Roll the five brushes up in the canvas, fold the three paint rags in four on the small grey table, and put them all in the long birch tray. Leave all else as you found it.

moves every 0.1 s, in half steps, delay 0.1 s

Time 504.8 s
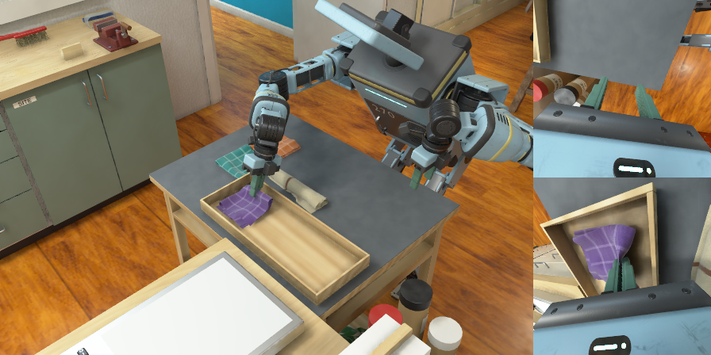C539 R476756548472593476570537561004e493715638 L591726519489598513575500566049e666704512

R502514499
R500508500
hold
hold
hold
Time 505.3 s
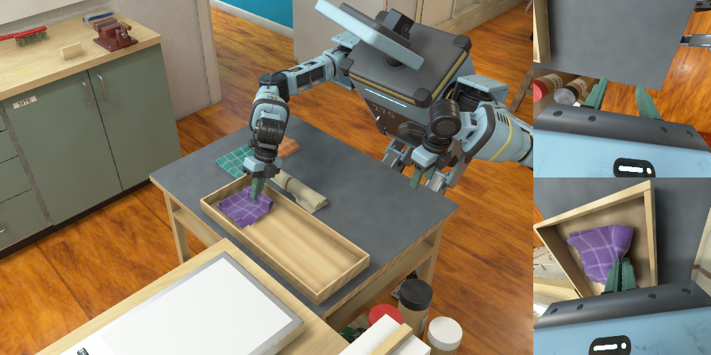C539 R476757548473593476570536561004e493716638 L591726519489598513575500566049e666704512

R501502502502500499505
R503500503502500499512
R506500504
R507498506500500500508
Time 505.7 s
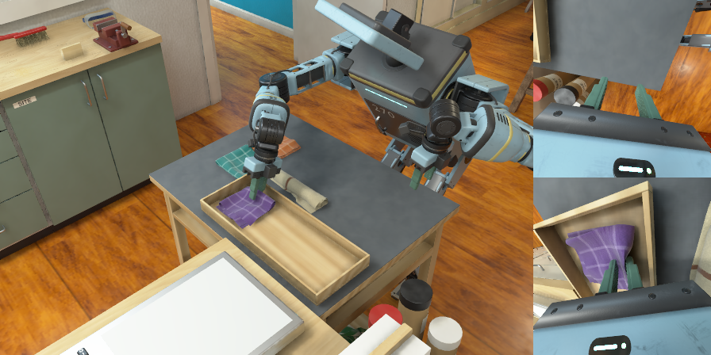C539 R477758548473593477570536562016e493716638 L591726519489598513575500566049e666704512

R505496507
R504494505
R504490505
R503484503e498484505
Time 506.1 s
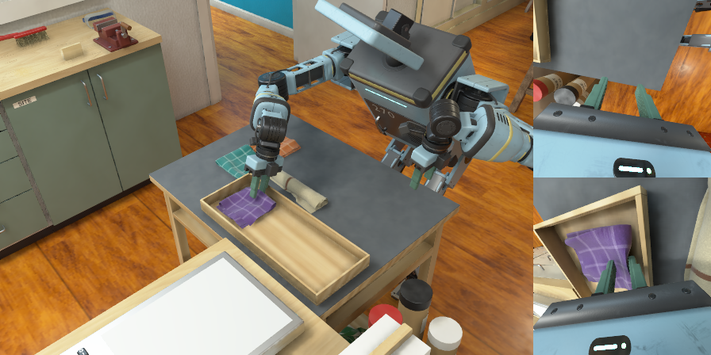C539 R478756550473593477570536561024e492716639 L591726519489598513575500566049e666704512

R503478503
R503474503500500500503
R506472504
R506468504
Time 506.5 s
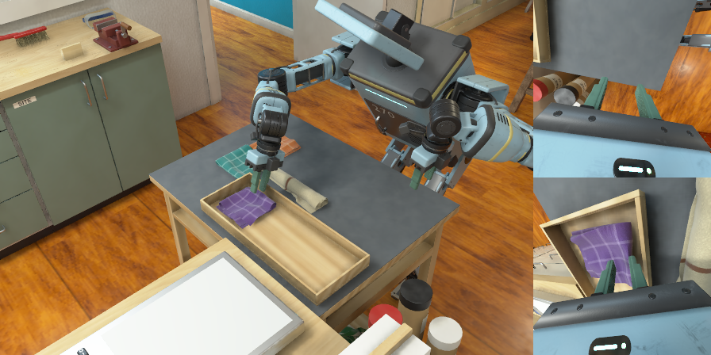C539 R479752550473593477570536562027e492713639 L591726519489598513575500566049e666704512

R506464504
R505466507
R507470506
R504476505
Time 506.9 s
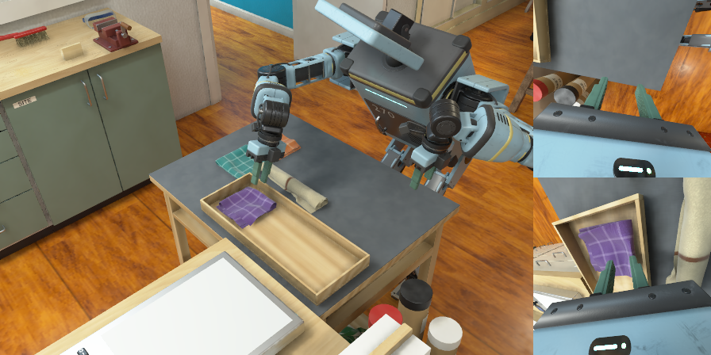C539 R480745551473593477570536561027e492710640 L591726519489598513575500566049e666704512

R503486501
hold
hold
hold
R502500510502494499500
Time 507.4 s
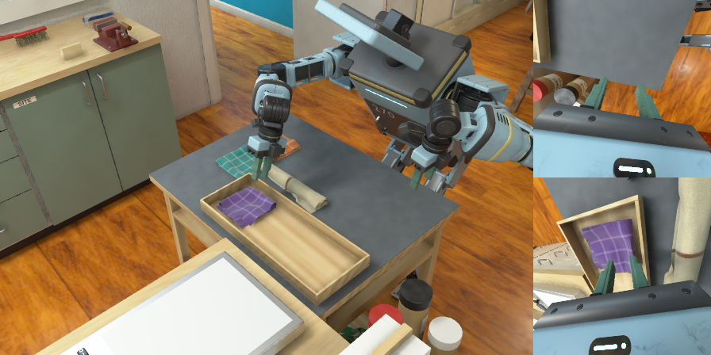C539 R481742552473593477570536561027e492708640 L591726519489598513575500566049e666704512

R505496522503486497503
R507494532505482496500
R508492538505478496500
R509492542507474495500
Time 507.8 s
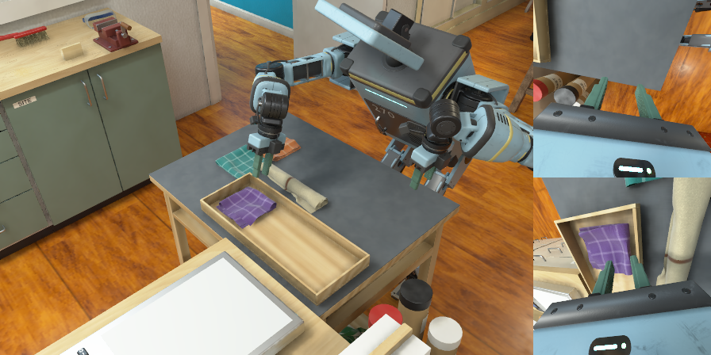C539 R482741556476594477565533568030e490708644 L591726519489598513575500566049e666704512

R510490548508472494500e481492541
R512490552508470494500
R512490552508468494504
R512494553508468494500
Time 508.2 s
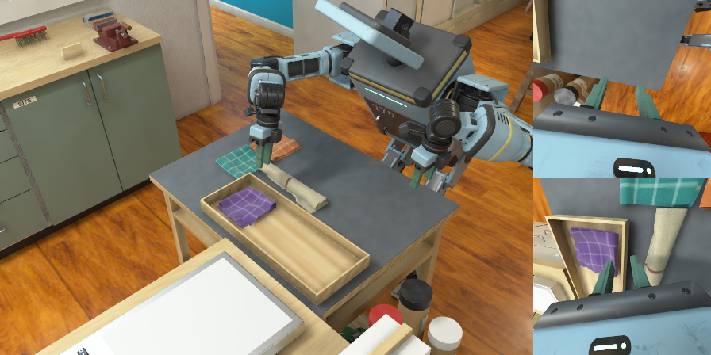C539 R484739566484596477551527582030e485707653 L591726519489598513575500566049e666704512

R511490554508468494503
R510492552510468493500
R511494550509470496500
R510500548507470497500
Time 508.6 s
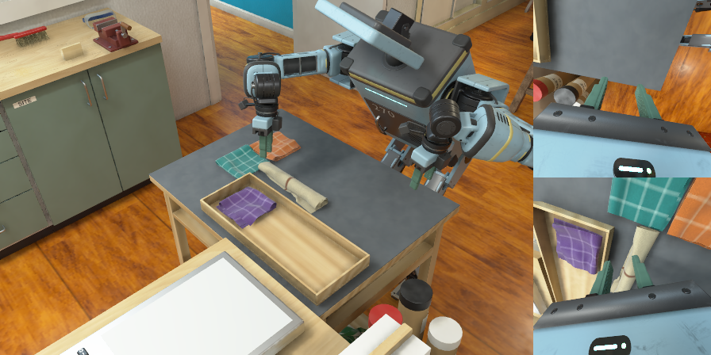C539 R486737579494598482527519594035e481708663 L591726519489598513575500566049e666704512

R509506546508470499504
R507510547507468501500
R507510547507468501500
R506510550507466501500
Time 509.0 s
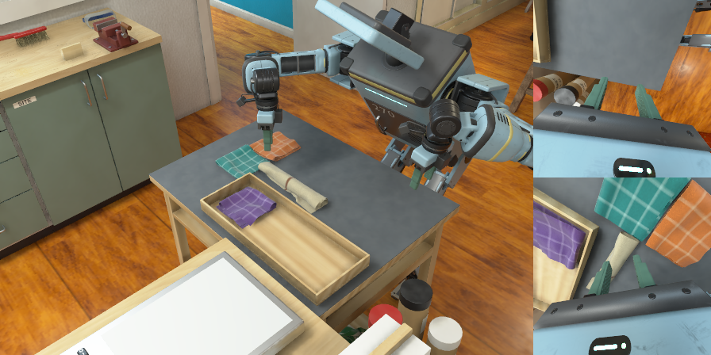C539 R488738588497599486507515599039e480710669 L591726519489598513575500566049e666704512

R509512551507466501504e493504540
R509514551507466501500e494502542
R506514550507466501500
R506514548506466499500
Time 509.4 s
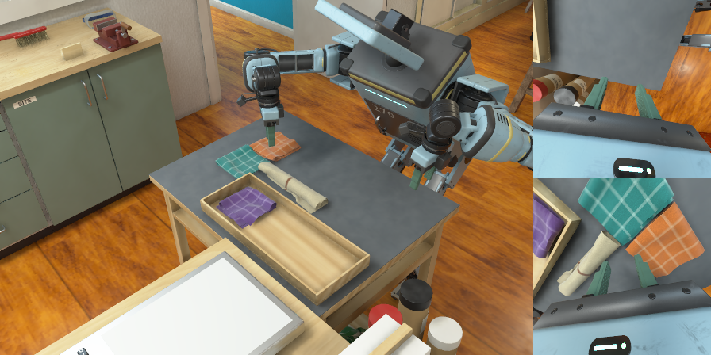C539 R489741599499599490482510598043e478711677 L591726519489598513575500566049e666704512

R507516547508466499503
R507518545507468501500
R505518541507470501500
R503518538506474499500e501494532
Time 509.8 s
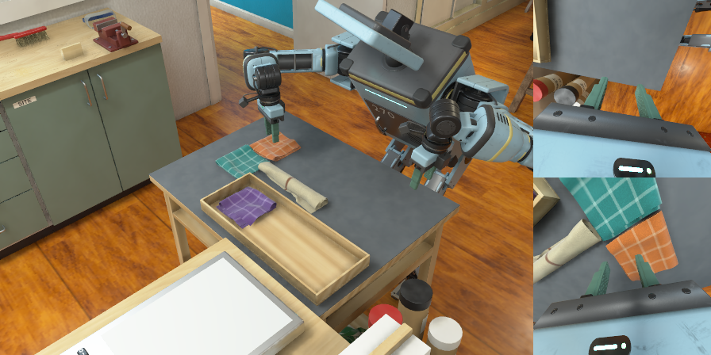C539 R490745610500600496455504589046e478714686 L591726519489598513575500566049e666704512

R504516533504476500504e502486534
R505516531504478500500e502490530
R505520526504482500500e502502519
R503522516503488501500
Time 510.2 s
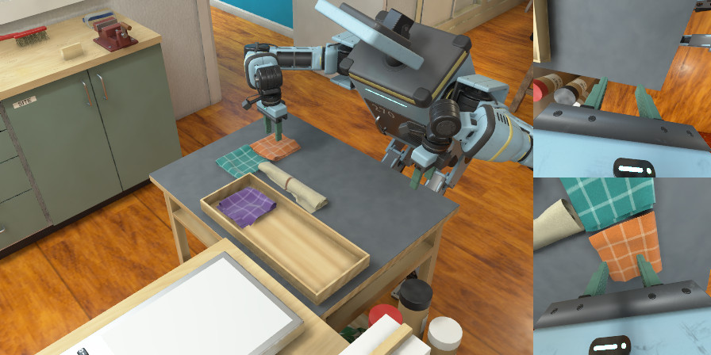C539 R491749617500600499442501581050e478712691 L591726519489598513575500566049e666704512

R501526508500494500500
R502528504500496500500
R502532504500496500500
R502532504500496500500
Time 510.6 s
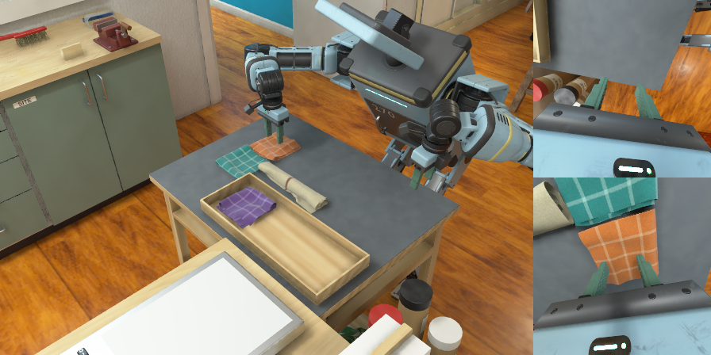C539 R491754619500600500436500577050e478714694 L591726519489598513575500566049e666704512

R500530504
R500526504500498500500
R501520502
R500510500500498500500
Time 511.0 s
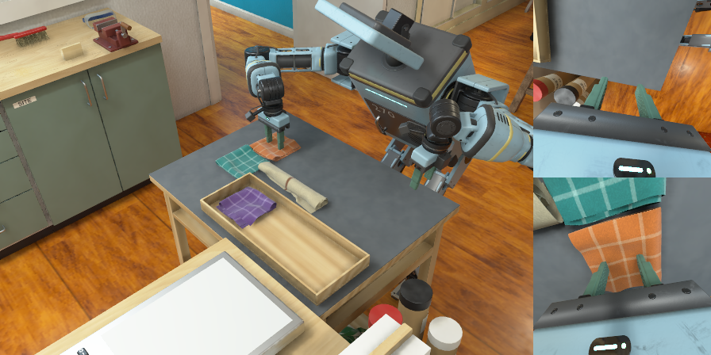C539 R492760620500600500435500576050e478717695 L591726519489598513575500566049e666704512

R500502500
hold
hold
R500502500
R500504500
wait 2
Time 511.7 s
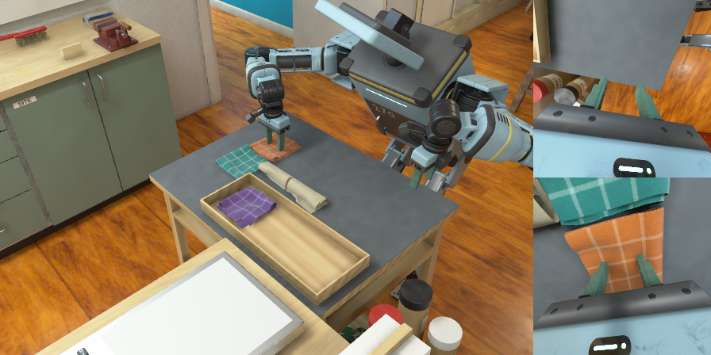C539 R492762620500600500434500575050e478718696 L591726519489598513575500566049e666704512

R500504500
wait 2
R493504509
R486504519
R480504528
R475504533
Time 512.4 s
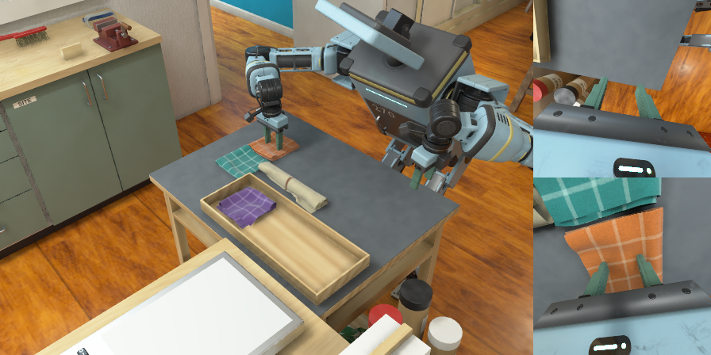C539 R490762622500600500434500575050e478718698 L591726519489598513575500566049e666704512

R472504536
R474504535
R477504532
R481504526
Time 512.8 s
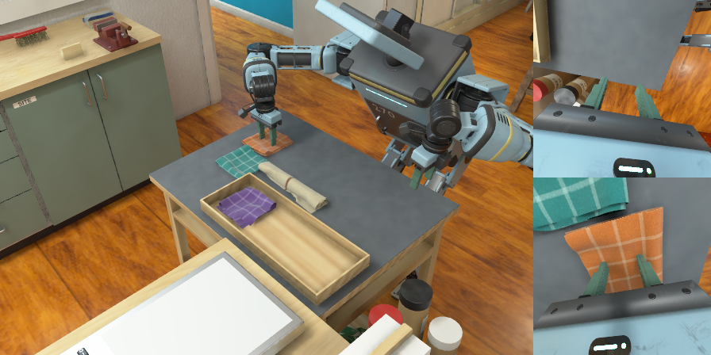C539 R484762629500600500434500575050e480718705 L591726519489598513575500566049e666704512

hold
R496504506
hold
hold
R492504508
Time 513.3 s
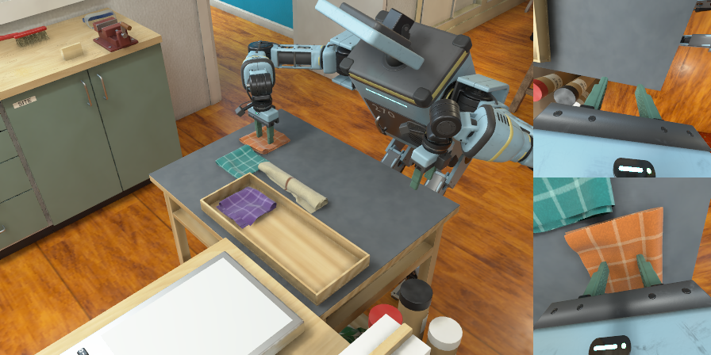C539 R482762632500600500434500575050e480718709 L591726519489598513575500566049e666704512

R487504516
R480504524
R477504527
R474504531
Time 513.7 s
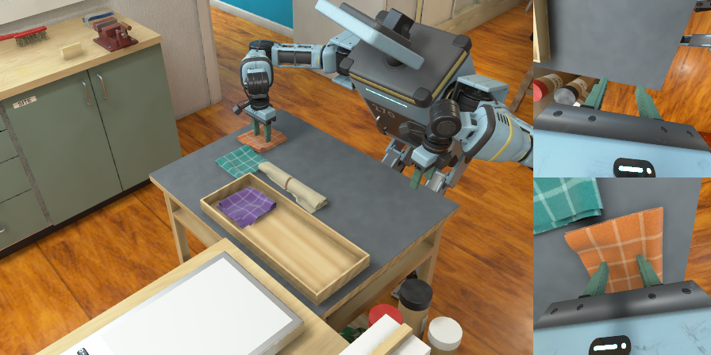C539 R480762635500600500434500575050e481718711 L591726519489598513575500566049e666704512

R471504534
R469504535e512492532
R469504535
R473504534
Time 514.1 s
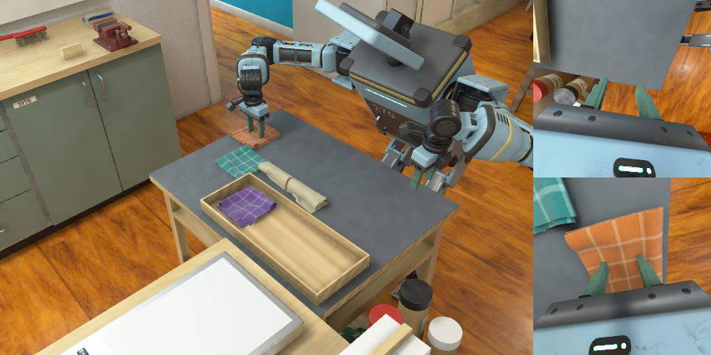C539 R474762642500600500434500575050e483717717 L591726519489598513575500566049e666704512

R476504530
R478504525
R483504521
hold
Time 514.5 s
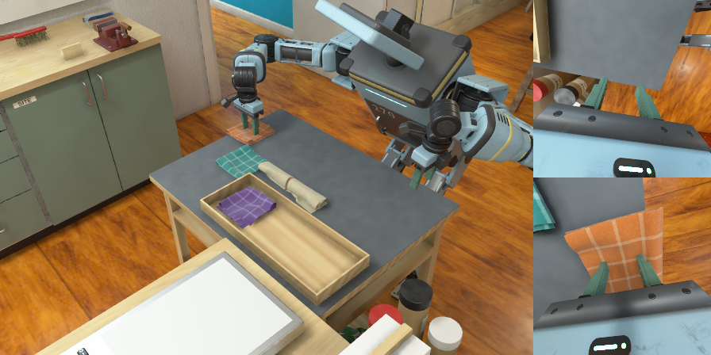C539 R469762647500600500434500575050e485717722 L591726519489598513575500566049e666704512

hold
hold
R496490502
R496474502
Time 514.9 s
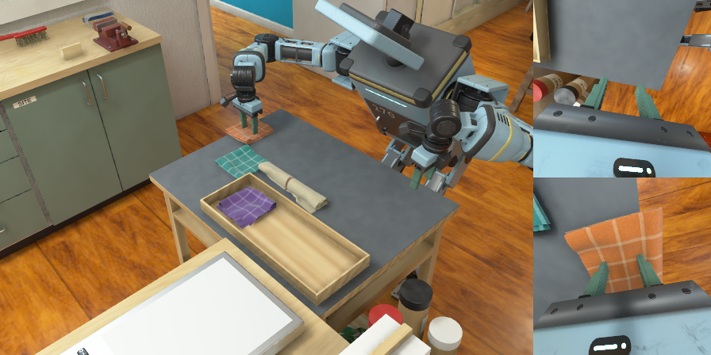C539 R468762648500600500434500575050e486717723 L591726519489598513575500566049e666704512

R496462502
R496462502
R493476505496500495500
R490488511490500491500
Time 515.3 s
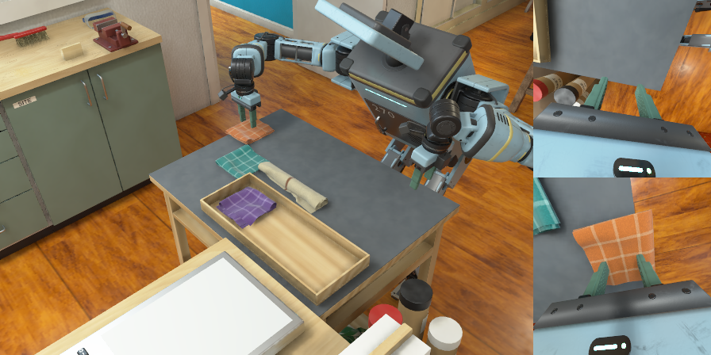C539 R467754649501600499434502575050e486715723 L591726519489598513575500566049e666704512

R486494517486500489500
R483496521484500487500
R482496523480500485500
R480494524479500483500
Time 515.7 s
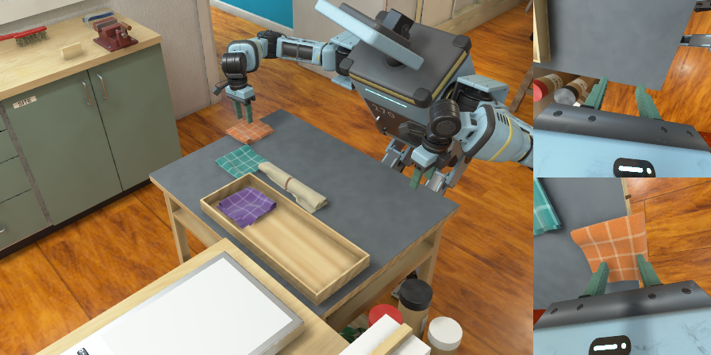C539 R464753652510599489435515574050e488716727 L591726519489598513575500566049e666704512

R478494525477502482500
R476496526476502480500
R479496527475500478500
R480494524475500478500
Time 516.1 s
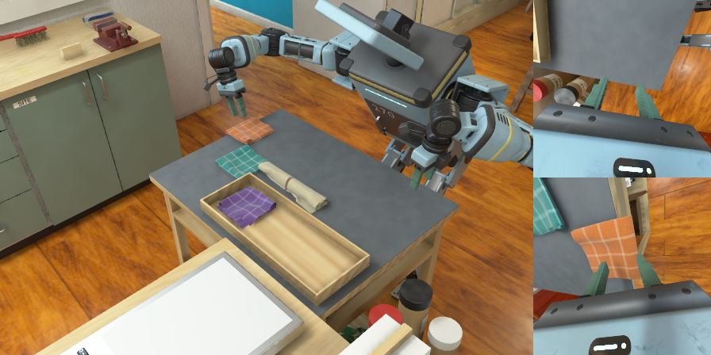C539 R459752658524593472439537570050e492716733 L591726519489598513575500566049e666704512

R480494524473500479500
R481494521474500481500
R484494518476500480500
R489494514479500481497
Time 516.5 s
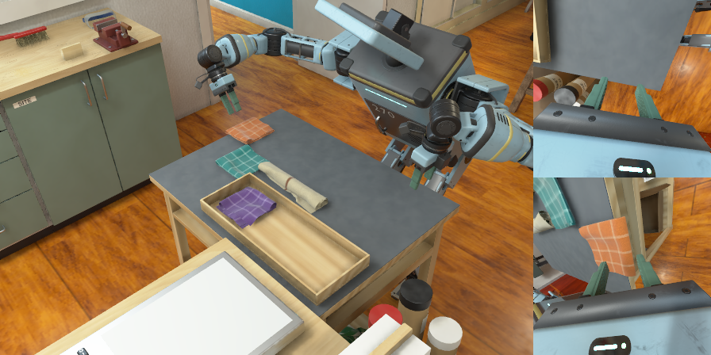C539 R455750662538581455446559561050e493717736 L591726519489598513575500566049e666704512

R494500507479500481500
R499506503479500481500
R500510500479500481500
R500512500476502480500
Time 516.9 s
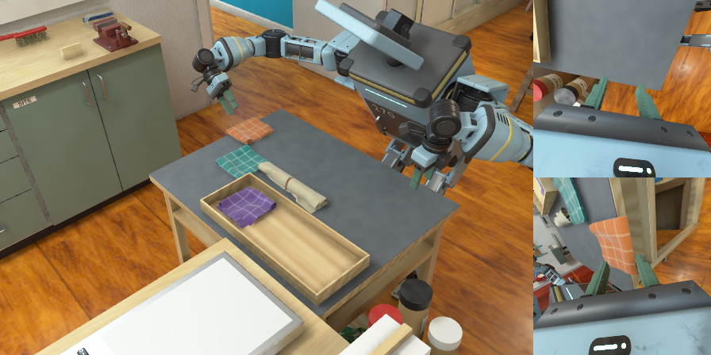C539 R454751664550566444456575550047e493718735 L591726519489598513575500566049e666704512

R498516501476502480500
R498518501476500480500
R500520500476500480500e489514485
R500522500476500480500e491514484
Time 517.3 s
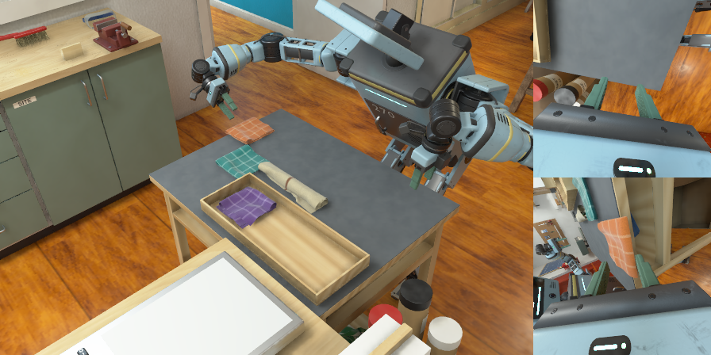C539 R454754664558546433469589535047e492722733 L591726519489598513575500566049e666704512

R500520500476500480500
R498522501479500481500
R498520501479500483500
R500518500479500483500
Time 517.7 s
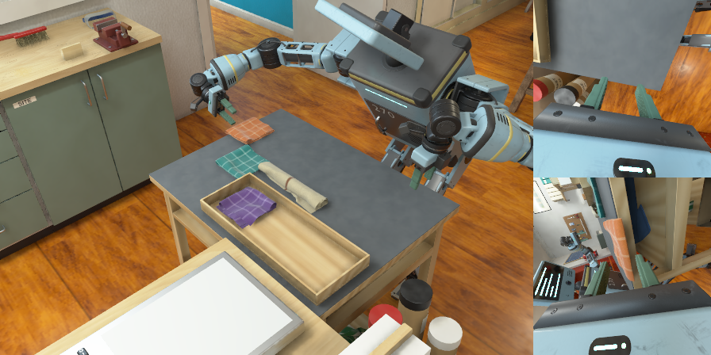C539 R453759664564525427483597519047e490726729 L591726519489598513575500566049e666704512

R500516500482500484500
R499516503485500487497
R499512503487500490500
R500510500490500491500
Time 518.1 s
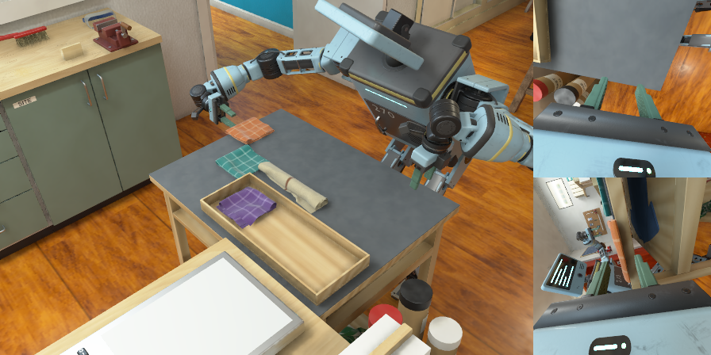C539 R453762665565508425494600506044e489735725 L591726519489598513575500566049e666704512

R500506500
hold
R500500500500500500500
R500500500
hold
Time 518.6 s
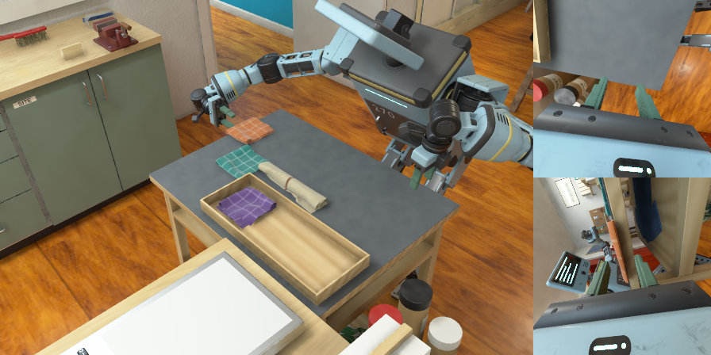C539 R453763665566504425497600503044e489739723 L591726519489598513575500566049e666704512

hold
R505498496500500500497
R510494489
R513494484503500501497
R514494483
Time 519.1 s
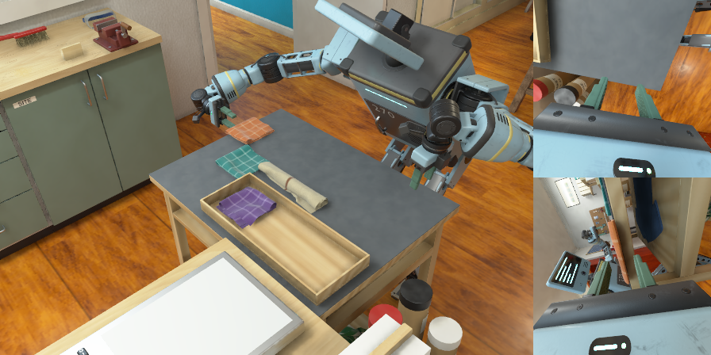C539 R454763663566504425497600503041e490739724 L591726519489598513575500566049e666704512

R516496482501500502497
R518498481501500502500
R515498480503500501497
R515498480
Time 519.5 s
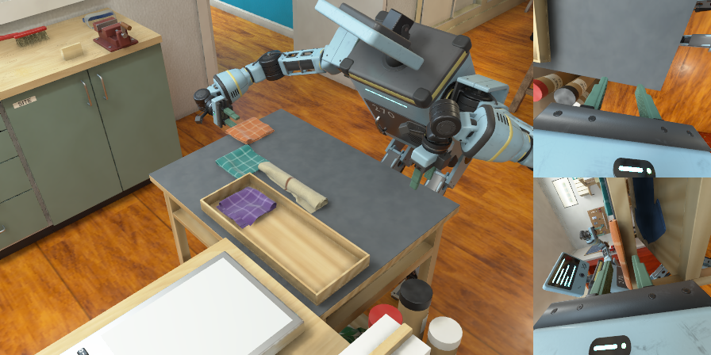C539 R458762660566506425496600504035e491738727 L591726519489598513575500566049e666704512

R513498485501500502497
R510500489
R506502493500500500497e503508501
Re504512498
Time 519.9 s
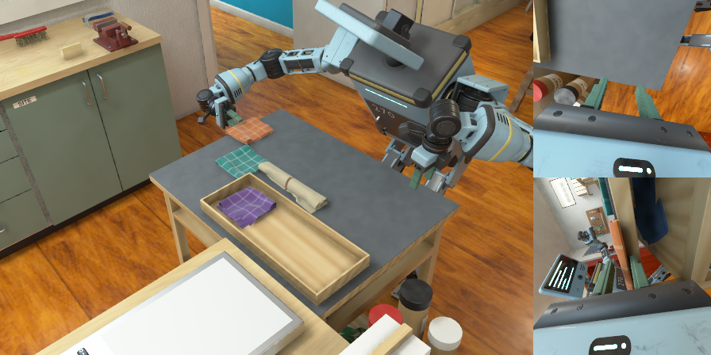C539 R461762656566507425495600505029e492737729 L591726519489598513575500566049e666704512

R500502500500500500497
hold
R500500500500500500497
hold
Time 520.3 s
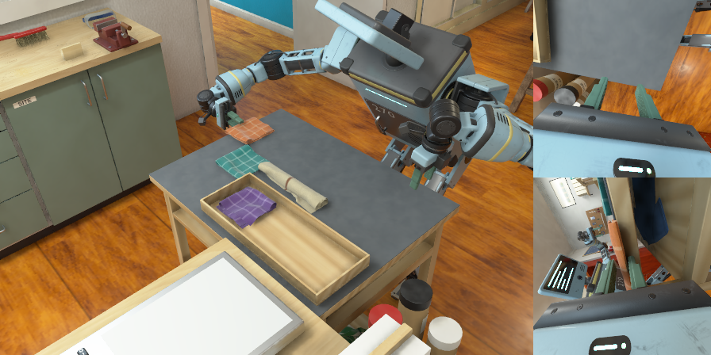C539 R461762656566507425495600505023e493738729 L591726519489598513575500566049e666704512

R498500501500500500497
hold
R500500500500500500497
hold
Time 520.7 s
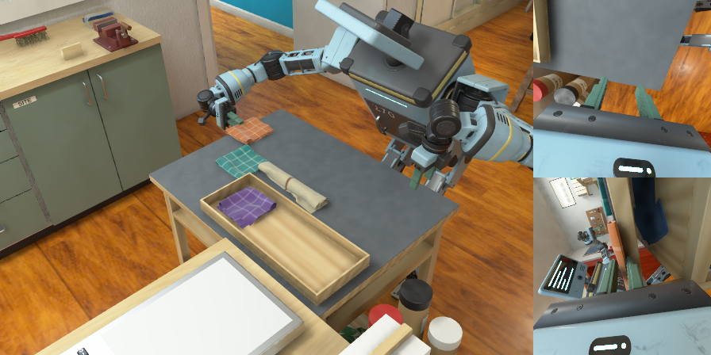C539 R461762656566507425495600505017e493738729 L591726519489598513575500566049e666704512

R500500500500500500497
hold
R500500500500500500497
hold
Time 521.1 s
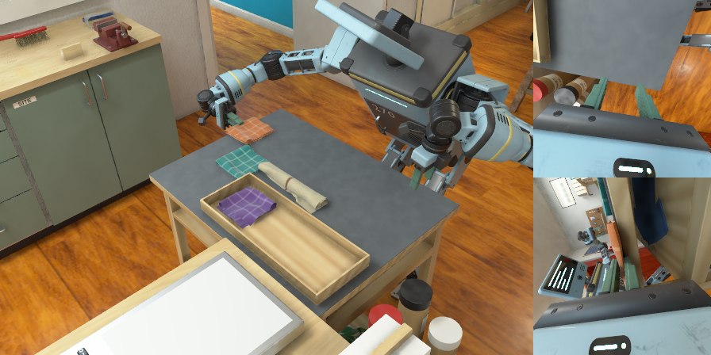C539 R461762656566507425496600505011e493738729 L591726519489598513575500566049e666704512

R500500500500500500497
hold
hold
hold
R502496499504500505500
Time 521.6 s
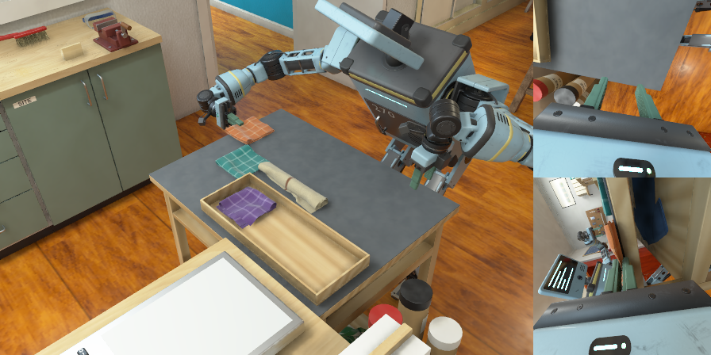C539 R461762656566507425495600505005e493738729 L591726519489598513575500566049e666704512

R501492497509500507506
R501486497513500510500
R501484497515500513506
R502482499517500514500
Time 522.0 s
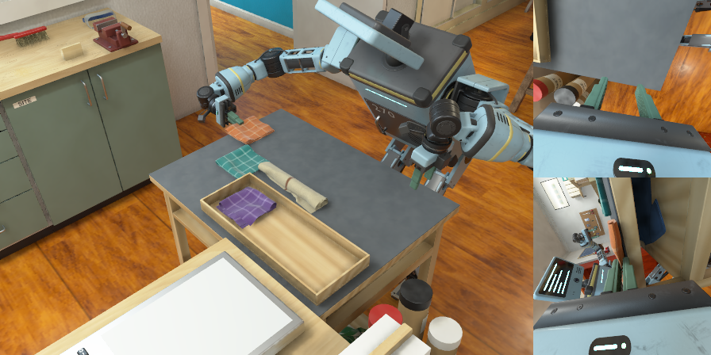C539 R461760655565514426491599511005e493736730 L591726519489598513575500566049e666704512

R502480499518500516500
R502480499518500516500
R503480497518500516500
R505480496517500514500
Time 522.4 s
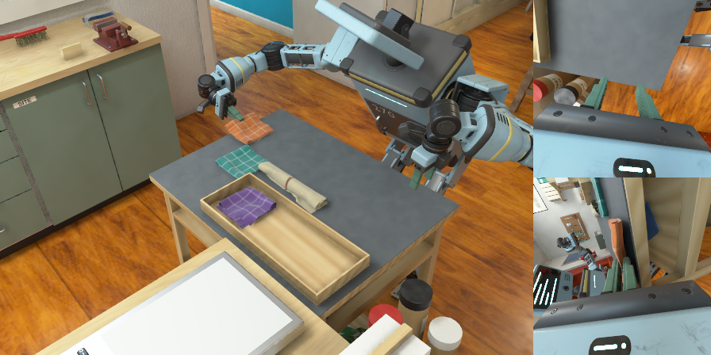C539 R462756655562534429478594525005e494729734 L591726519489598513575500566049e666704512

R504478494517500514500
R506476493520500515500
R507474491520500515500
R507474491518500516500
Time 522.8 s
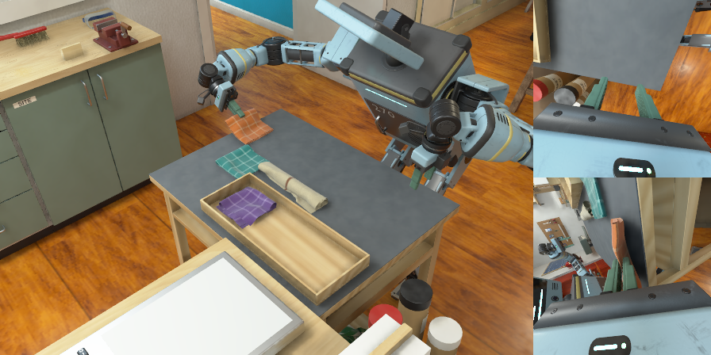C539 R463752654558548434468588536005e494726735 L591726519489598513575500566049e666704512

R507474491518500516500
R509474490518500516500
R509474490518500516500
R509474490520498515500
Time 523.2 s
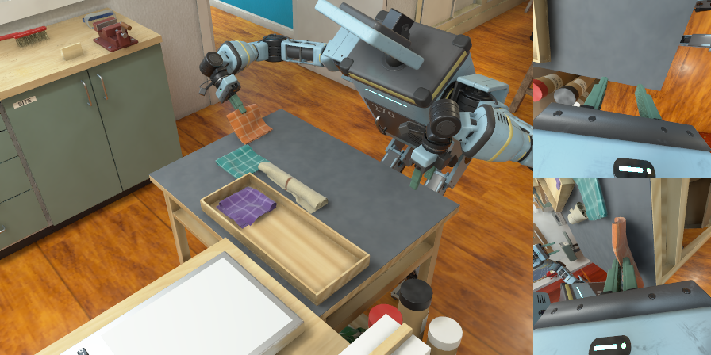C539 R464746652551563441458577548005e493723735 L591726519489598513575500566049e666704512

R509474490519500514500
R509474485515508509500
R506474484509516507500
R505474482509518505500
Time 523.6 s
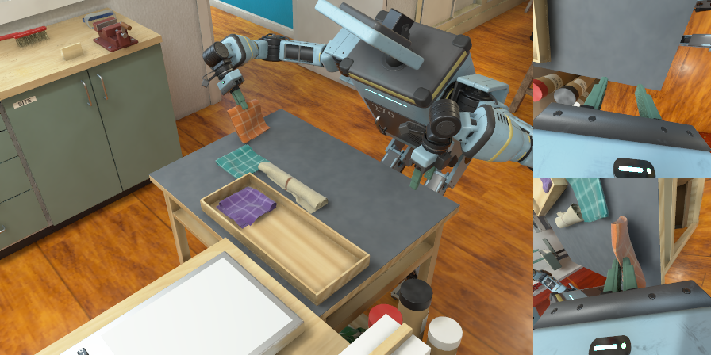C539 R466740649542575450452566558005e492722733 L591726519489598513575500566049e666704512

R505476481509518505500
R504476479509518505500
R503474477509520505500
R505474476511520504500
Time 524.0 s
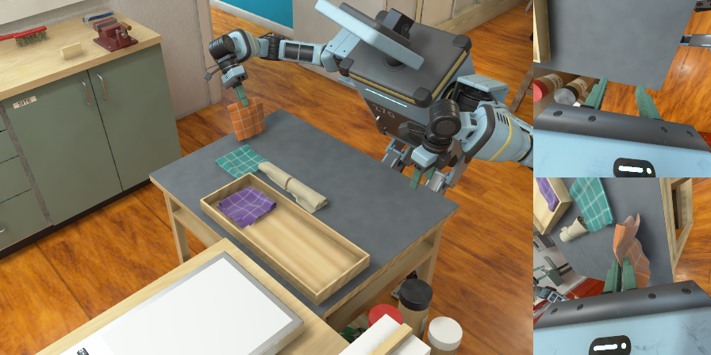C539 R467735645532580450459560569005e491721731 L591726519489598513575500566049e666704512

R503476477511518504500
R505478476509518507500
R505480476509518507500
R504482474509520505500e487492475
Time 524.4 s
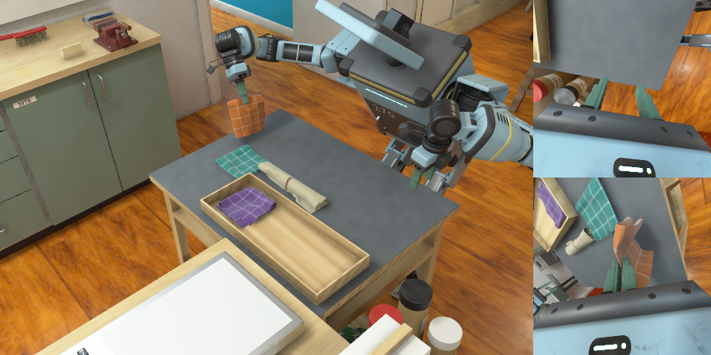C539 R468729639520585452468552579005e487720725 L591726519489598513575500566049e666704512

R503484472508520503500e486488473
R505486467505520502500
R508490457501522502500
R508490448498526501500
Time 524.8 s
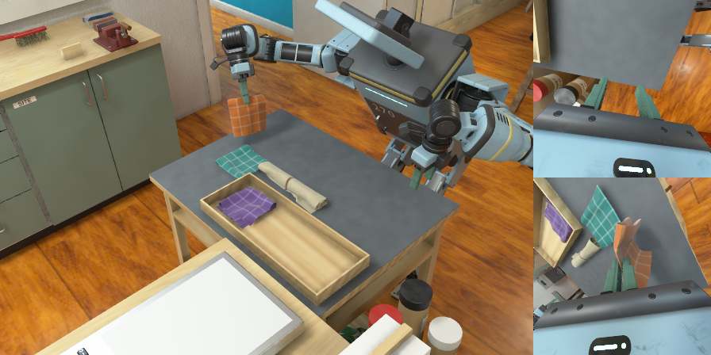C539 R469726634512588454478547585005e485719721 L591726519489598513575500566049e666704512

R508492444498526501500
R507492440498526501500
R508490438498528501500
R509492435497528499500
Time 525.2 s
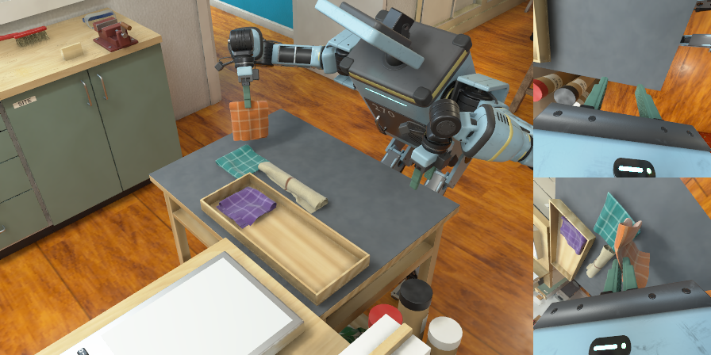C539 R471723620501588452497548587005e481719709 L591726519489598513575500566049e666704512

R509492435496528500500
R508492433496528502500
R508492433498528501500e489484439
R508492433498528501500
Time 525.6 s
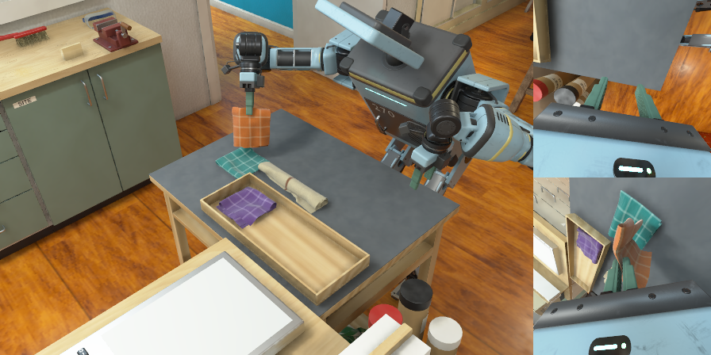C539 R473722608492587451513550586005e479718699 L591726519489598513575500566049e666704512

R506492434496526502500
R507494436496524502500
R507494440498524501500
R506494445498524501500
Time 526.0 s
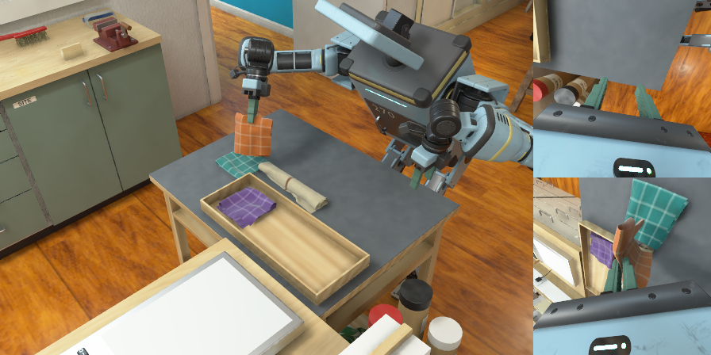C539 R475720594482586452529552581005e478715685 L591726519489598513575500566049e666704512

R506494449498520501500
R506496454498518501500
R504496459498516501500
R505496465498514501500
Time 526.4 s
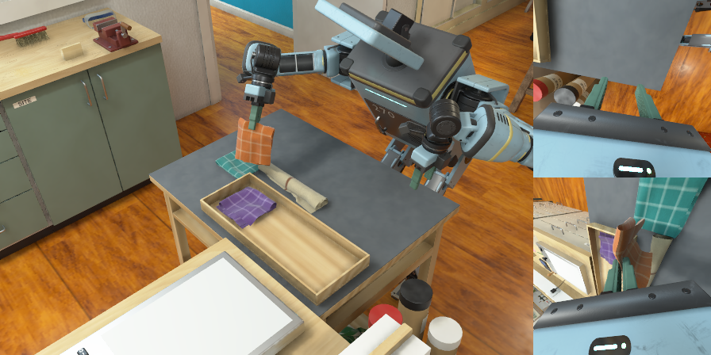C539 R477719582474585454541552575005e479712673 L591726519489598513575500566049e666704512

R504496474498512501500
R503498486
hold
hold
